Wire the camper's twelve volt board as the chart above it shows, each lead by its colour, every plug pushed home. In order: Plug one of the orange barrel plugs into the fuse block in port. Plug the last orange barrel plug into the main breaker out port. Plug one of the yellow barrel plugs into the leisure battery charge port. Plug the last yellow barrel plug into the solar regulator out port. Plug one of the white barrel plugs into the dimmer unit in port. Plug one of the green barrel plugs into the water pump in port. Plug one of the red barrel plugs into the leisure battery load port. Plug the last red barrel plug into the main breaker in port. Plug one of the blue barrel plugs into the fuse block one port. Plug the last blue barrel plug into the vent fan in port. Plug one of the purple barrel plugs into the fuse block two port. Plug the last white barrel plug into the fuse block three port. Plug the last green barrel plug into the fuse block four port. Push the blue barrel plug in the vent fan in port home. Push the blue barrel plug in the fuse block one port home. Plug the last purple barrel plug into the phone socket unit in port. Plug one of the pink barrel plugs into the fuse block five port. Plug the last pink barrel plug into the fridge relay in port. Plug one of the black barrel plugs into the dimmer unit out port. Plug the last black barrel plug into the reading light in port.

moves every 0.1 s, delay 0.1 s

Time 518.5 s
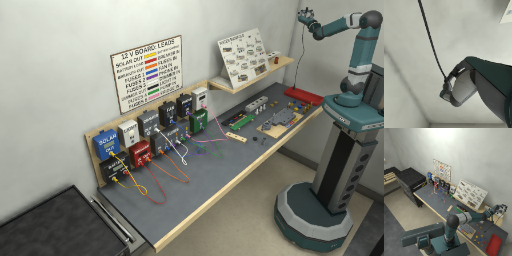C535 R688601737531439573412511546003t518534607i518558608m506546562e720588608

R489500488500497501500
R485500483500495501500
R482499480501494501500
R478499476501493501500
R474499472501492501500
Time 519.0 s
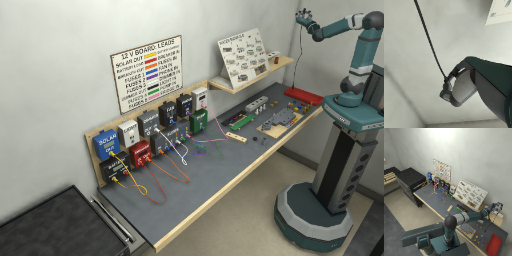C535 R678601727524439575408509537003t518534607i518558608m506546562e722588602

R469500467500490501500i501493496
R465500463500489501500t501509495i502491495
R461499459501487501500t500511494i502490494
R456499457501485501500t501512493i503489493
R448500456501483502500t501514492i503487492
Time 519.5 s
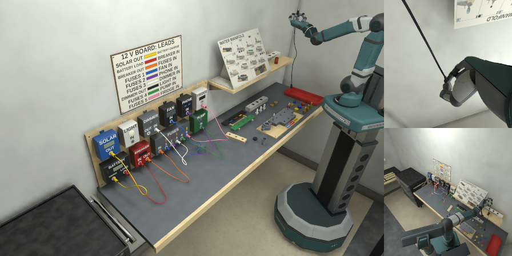C535 R661601709511439579402507518002t518535606i520558608m506546562e728589595

R442500456501482502500t502515492i502486491
R441500454501481502500t502514493
R444500451500482501500
R450499449500483501500
R456499449501484502500
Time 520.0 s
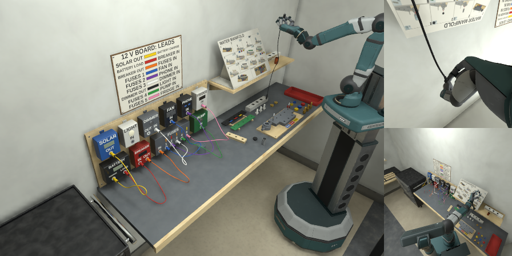C535 R630601683486439578401502484002t518535606i518558607m506546562e729588597

R462500452501485502500
R467500456500487501500
R473500460500488500500
R479500465500490501500
R483500470500492501500
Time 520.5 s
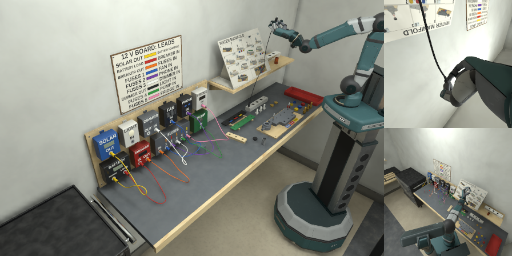C535 R616601664472438574407499464002t518535606i518558607m506546562e729588599

R486500475500493500500
R489499481500495500500
R491499486500496500500t501511495i502489494
R494500491t501506497i502493496
R497500496501499500500i501494497
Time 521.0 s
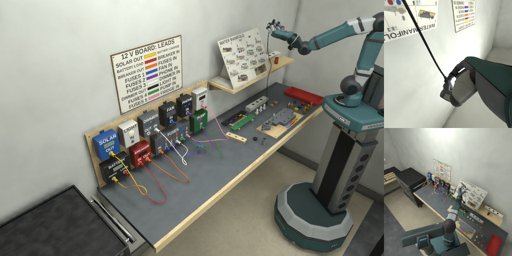C535 R611601656467439572409499458002t518535606i518558607m506546562e729588600

R499500498
hold
hold
hold
B500500501
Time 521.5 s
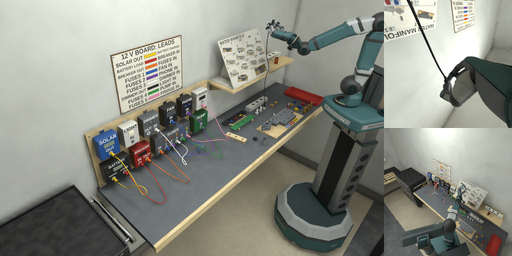C535 R611601656467438571409499458002t518534606i518558607m506546562e728588600

B502500507
B507500518
B512500532
R498500499 B517501543
R499500499 B521501553
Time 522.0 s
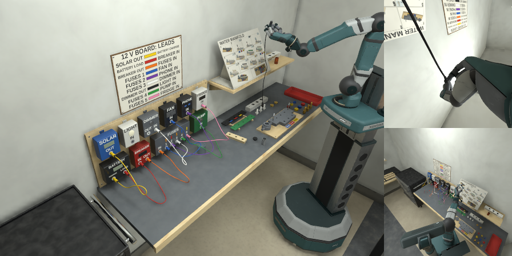C535 R600601638458438567415499447002t518534606i518558607m506546562e724588598

B525501560
R499500499 B527501565
B527501568
R500500499 B527501568
B525501566
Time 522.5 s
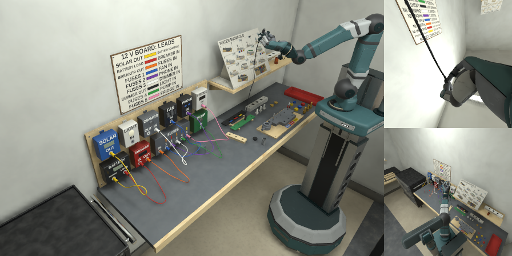C535 R585601600444438555430500428002t518534606i518558607m506546562e714588590

B523501560
B520501552
B515500541
B510500528
R501499502 B505500516
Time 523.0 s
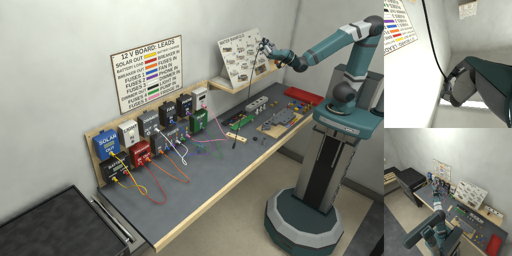C535 R579601569435438544444500417002t518534606i518558607m506546562e708588583

B504500506
R500500501 B508500502
B516500502
B524500500
B532500497
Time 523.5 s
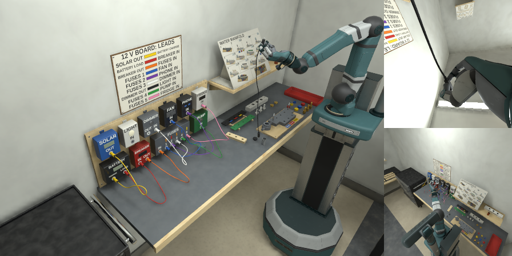C535 R574601562435438543445499416002t518534606i518558607m506546562e704588578

B540499496
B546499496
B552499497
B558499499
Rt500506498i501493496 B563499499
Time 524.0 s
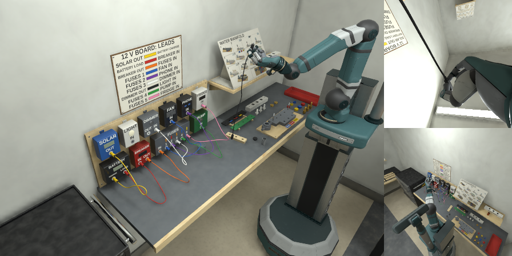C535 R558600546435438544445499417002t518534606i518558607m506546562e687588559

B567499500
B570499500
B572500501
B573500502
B573500501
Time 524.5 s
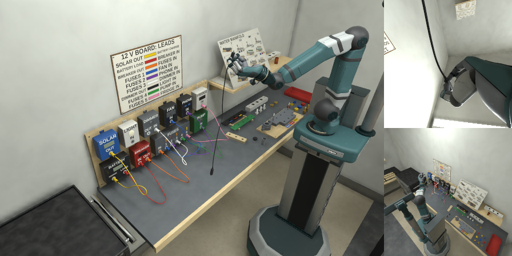C535 R532601518435438544445499417003t518534606i518558607m506546562e661588532

B572500500
B571500501
B569500501
B566500500
B561500500
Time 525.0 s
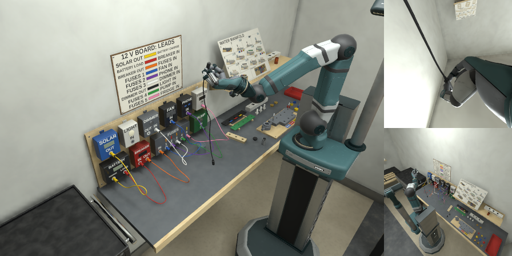C535 R507601491435438544445500417003t518534606i518558607m506546562e636588505

B556500500
B551500501
B544500501
B537500500
B530500500
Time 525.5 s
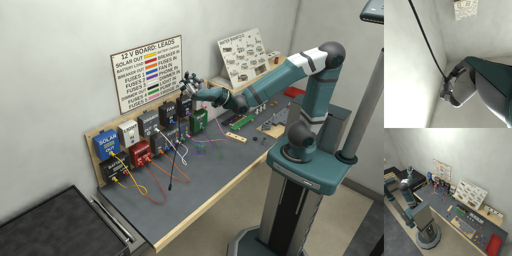C535 R488601471435438543445500417003t518534606i518558607m506546562e619588486

B522500500
B514500500
hold
hold
hold
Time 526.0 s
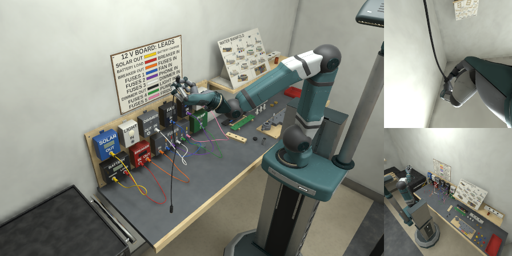C535 R485601468435438544445499417003t518534606i518558607m506546562e614588481

hold
hold
hold
hold
hold
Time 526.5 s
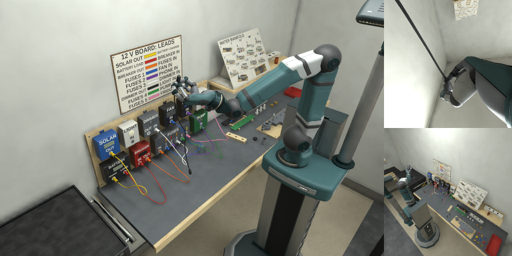C535 R485601468435438544445499417003t518534606i518558607m506546562e614588481

hold
hold
hold
hold
hold
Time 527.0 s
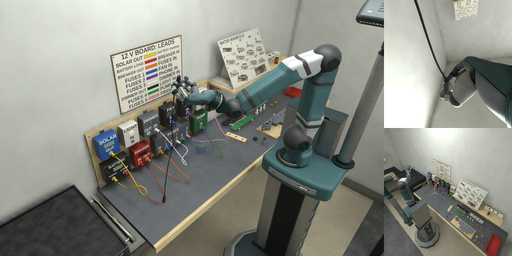C535 R485601467435438543445499417003t518534606i518558607m506546562e614588481

hold
hold
hold
hold
hold
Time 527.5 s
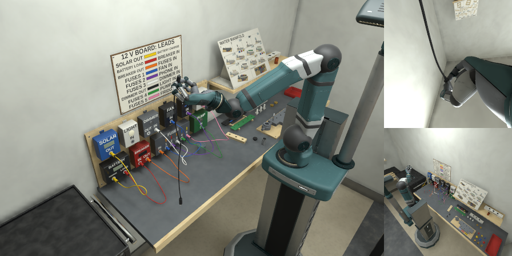C535 R485601467435438543445499417003t518534606i518558607m506546562e614588481

hold
hold
hold
hold
hold
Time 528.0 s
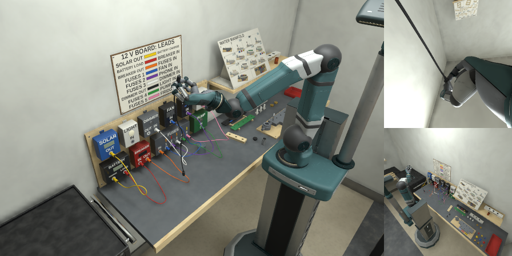C535 R485601467435438543445499417003t518534606i518558607m506546562e614588481

hold
hold
hold
hold
hold
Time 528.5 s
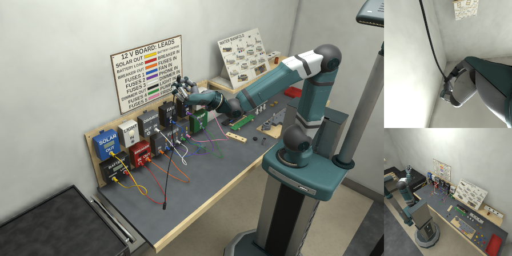C535 R485601467435438543445499417003t518534606i518558607m506546562e614588481

hold
hold
hold
hold
hold
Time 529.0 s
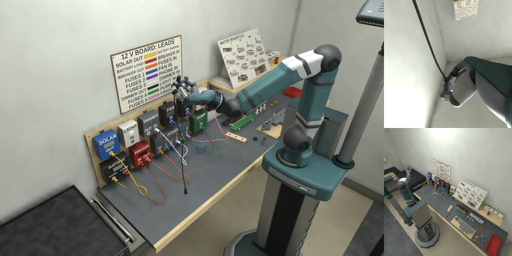C535 R485601467435438543445499417003t518534606i518558607m506546562e614588481

hold
hold
hold
hold
hold
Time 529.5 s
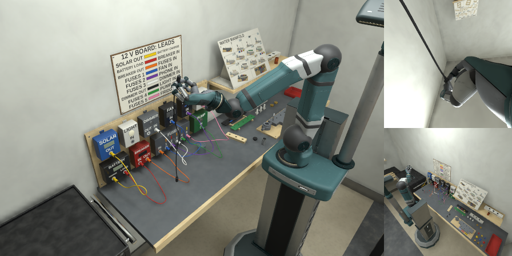C535 R485601467435438543445499417003t518534606i518558607m506546562e614588481

hold
hold
hold
hold
hold
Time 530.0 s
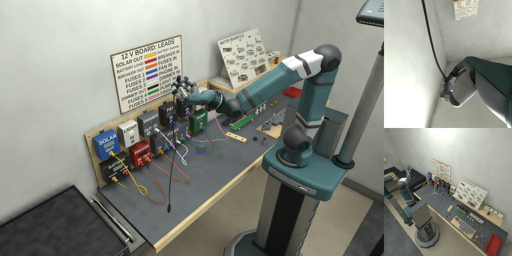C535 R485601467435438543445499417003t518534606i518558607m506546562e614588481

hold
hold
hold
hold
hold
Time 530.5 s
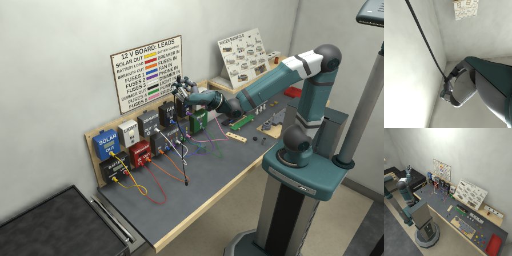C535 R485601467435438543445499417003t518534606i518558607m506546562e614588481

hold
hold
hold
hold
hold
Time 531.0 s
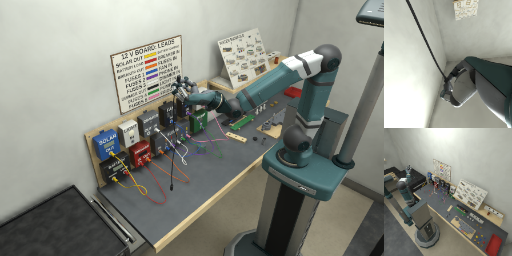C535 R485601467435438543445499417003t518534606i518558607m506546562e614588481

hold
hold
hold
hold
hold
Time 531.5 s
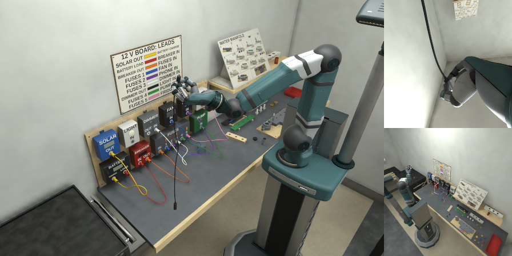C535 R485601467435438543445499417003t518534606i518558607m506546562e614588481

hold
hold
hold
hold
hold
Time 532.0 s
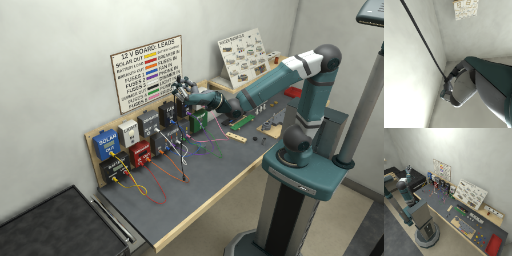C535 R485601467435438543445499417003t518534606i518558607m506546562e614588481

hold
hold
hold
hold
hold
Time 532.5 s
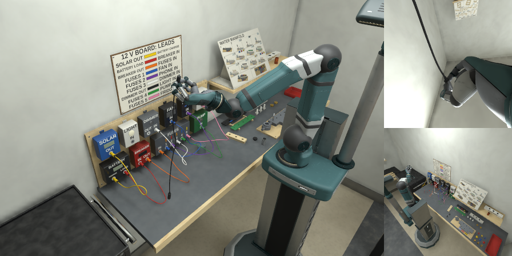C535 R485601467435438543445499417003t518534606i518558607m506546562e614588481

hold
hold
hold
hold
hold
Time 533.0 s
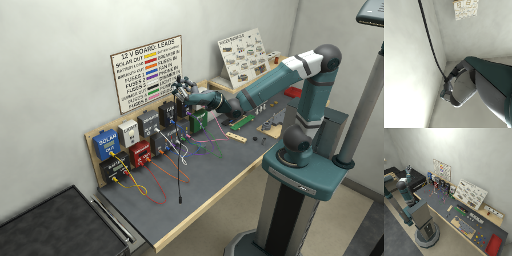C535 R485601467435438543445499417003t518534606i518558607m506546562e614588481

hold
R497503499500500499500
R494506497500499498500
R488512495500499497500t502506498
R483517494500499496500
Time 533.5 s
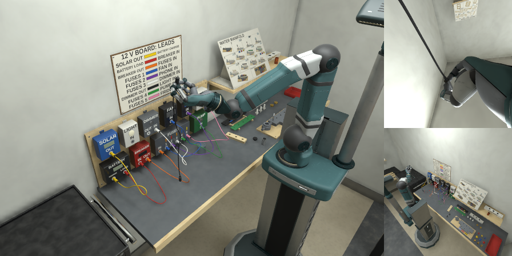C535 R483603466433440543446501416003t518534606i518558607m506546562e611588481

R481519493499498495500
R481520492499498494500
R481520491500498494500
R480520491500498494500
R480520492499498494500
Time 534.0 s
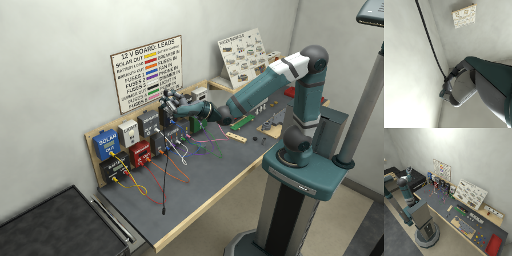C535 R471615462425448542449505414003t519534607i518558607m506546562e600588479

R480520492499498494500
R481520492500499494500
R482521492500499494500
R484524495499499495500
R489529500499500495500
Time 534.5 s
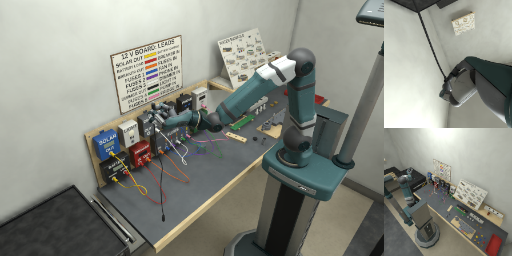C535 R462626459420456541451509413003t519534607i518558607m506546562e589590476

R500534509500501494500
R512538518501503492500
R523537528502504489500
R529535534502506485500t500508496
R532535540502507480500t500509496i502492496
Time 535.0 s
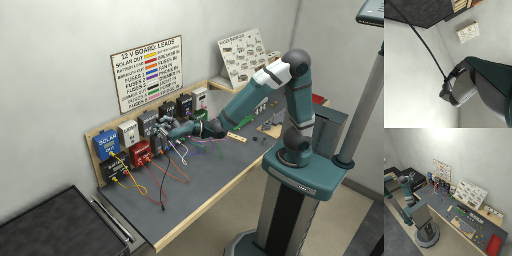C535 R469645469416469545448520417003t519534607i518558607m506546562e590590478

R532536542502508477500t500511495i502490495
R528540543501509478500t501512494i502489493
R521545544498510480500t501514493i502487492
R513550545496511483500t501515492i503486491
R506552544495512485500
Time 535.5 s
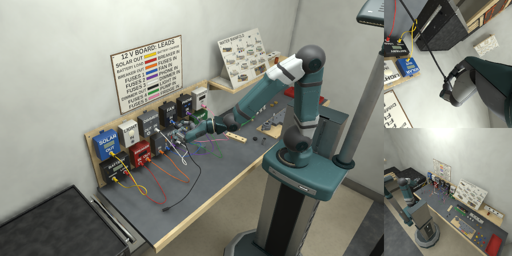C535 R482669491419500558446538425002t518535606i520558607m506546562e598588480

R498552544492512484500
R489550543490513480500
R477546541487513475500
R468542539485514471500
R463540538484515469500
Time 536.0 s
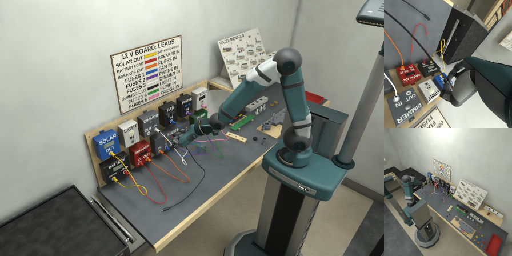C535 R475696513442541571446546429002t518535606i519558607m506546562e577594486

R461538538485515470500
R461536541486516473500
R463533546488516476500
R465528550490515480500
R466523551493513485500
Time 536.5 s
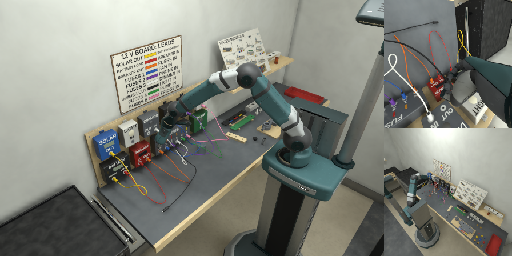C535 R457716536490575566450554432002t518535606i519558607m506546562e547616499

R471517543495509491500
R476512533498506495500
R482507522499503498500
R488504514500502500500
R494501507
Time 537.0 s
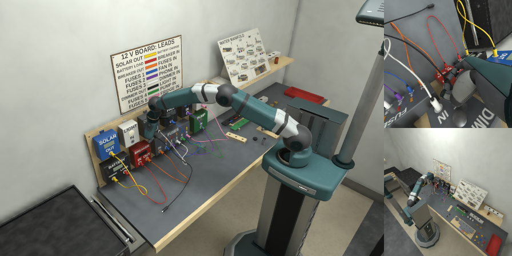C535 R446723552506578562448555435002t518535606i519558607m506546562e534640509

R498500502t503512494i502487492
Rt502508497i501491495
Rt502505498i501494496
hold
Rt500506497
